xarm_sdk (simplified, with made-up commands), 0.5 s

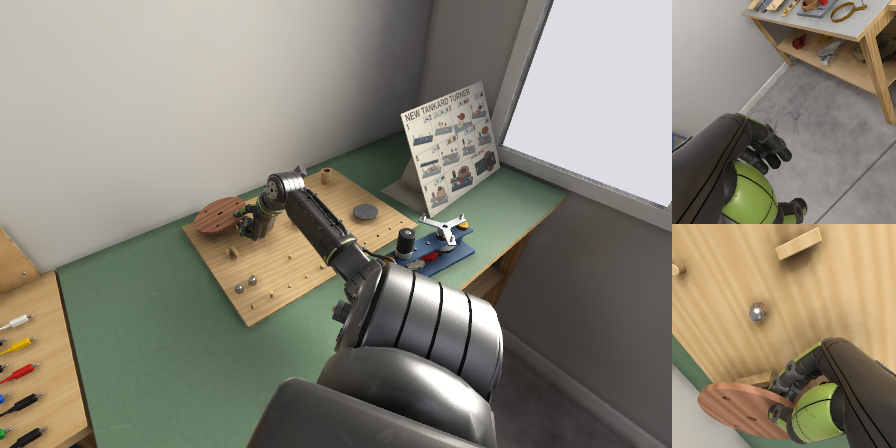R 512 -615 60, 97 -7 -24, -24 0 -97, 1, tips 15 37 124, 26 53 126, 7 55 125, -10 40 61, -21 40 55. L 223 532 284, 0 1 -100, -71 -71 -1, 41, tips 15 -19 124, 21 -75 125, 4 -75 125, -13 -75 121, -28 -76 109. Base. Head -70 40. Camera 50 -80 594, 26 -72 -64, -94 -34 0
right.set_servo_cartesian([512.4, -615.1, 60.1, -103.6, -0.7, -93.8])
right.set_gripper_position(10)
right.move_thumb(14.9, 37.4, 124.1)
right.move_index(25.5, 52.6, 125.6)
right.move_middle(6.6, 54.5, 125.0)
right.move_ring(-9.9, 40.4, 61.4)
right.move_little(-20.9, 40.3, 55.3)
left.set_servo_cartesian([222.5, 532.4, 284.0, -179.6, 0.0, -45.0])
left.set_gripper_position(359)
left.move_thumb(15.2, -19.1, 124.1)
left.move_index(20.8, -74.6, 125.2)
left.move_middle(3.9, -74.7, 124.7)
left.move_ring(-12.7, -74.8, 121.4)
left.move_little(-28.0, -76.5, 109.0)
base.move(0.0, 0.0, 0.0)
head.move(-69.9, 40.0)

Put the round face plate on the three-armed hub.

right.set_servo_cartesian([512.2, -615.0, 94.9, -92.0, -0.4, -93.9])
right.set_gripper_position(0)
right.move_thumb(21.7, 71.6, 106.0)
right.move_index(18.9, 34.7, 116.9)
right.move_middle(5.2, 38.0, 115.1)
right.move_ring(-10.0, 40.4, 61.6)
right.move_little(-20.4, 40.3, 55.1)
left.set_servo_cartesian([222.6, 532.4, 284.0, -179.6, 0.0, -45.0])
left.set_gripper_position(358)
left.move_thumb(15.2, -19.2, 124.1)
left.move_index(21.1, -74.8, 125.0)
left.move_ring(-12.5, -74.6, 121.1)
left.move_little(-27.9, -76.5, 109.0)
